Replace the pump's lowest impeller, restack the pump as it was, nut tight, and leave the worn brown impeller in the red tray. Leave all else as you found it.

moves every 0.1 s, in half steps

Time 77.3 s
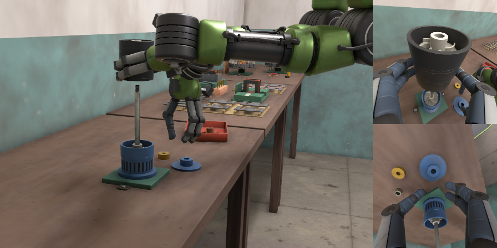C513 R500568514494599485569493428041t500470646i512528647m488528646e591503551 L476527494437534570574500567069t500543645i512457646m488457646e583504453

R521526516523466486500
R518522514521470486500
R514516511514478489500
R511510508509486494500
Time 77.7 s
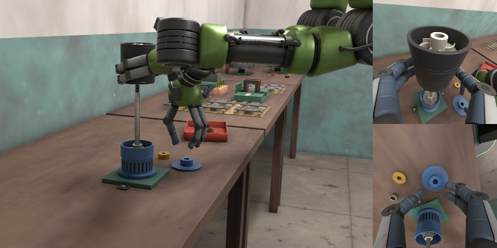C513 R502571517503600495579495439041t500470646i512528647m488528646e590502550 L476528494437534570574500567069t500543645i512457646m488457646e584504453

R509506506505492497500
hold
hold
hold
hold
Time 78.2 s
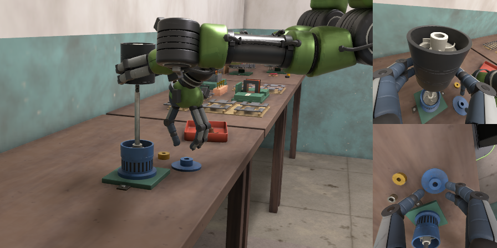C513 R503572517504600497581495441041t500470646i512528647m488528646e590502550 L476528494437534570574500567069t500543645i512457646m488457646e584504453

R502508500 L502500500
R502518500502500500500
R502530502 L502504500
R504540503 L500506500
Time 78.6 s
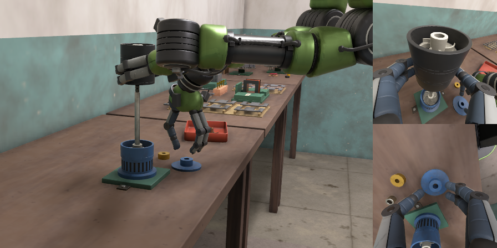C513 R503575517504600498581496441041t500470646i512528647m488528646e589502549 L476528494437534570574500567069t500543645i512457646m488457646e584504453

R504542503 L500508500
R504538501t500505500i500496500m500496500 L502508500
R502530500i500495500 L502508500
R502522500t500505500i500495500m500496500 L504508501
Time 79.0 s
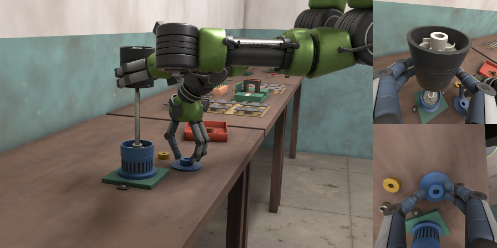C513 R503581517504600498581496441034t500474646i512525647m488525646e588502549 L476530494437534570574500567069t500543645i512457646m488457646e583504453

R502514500t500505500i500495500m500496500
Rt500505500i500495500m500496500
Rt500505500i500495500m500496500
R502500500t500505500i500495500m500496500
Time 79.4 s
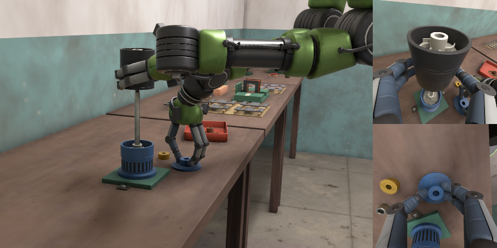C513 R503582517503600498581496441025t500479646i512520647m488522647e588502549 L476531494437534570574500567069t500543645i512457646m488457646e583504453

Rt500501500i500495500m500501500
Rt500502500i500499500m500499500
Rt500506498i500496499m500496499
Rt500511496i500493497m500492498 L502498500
Rt500509496i500493497
Rt500508497 L502502500
Ri500494498 L502506500
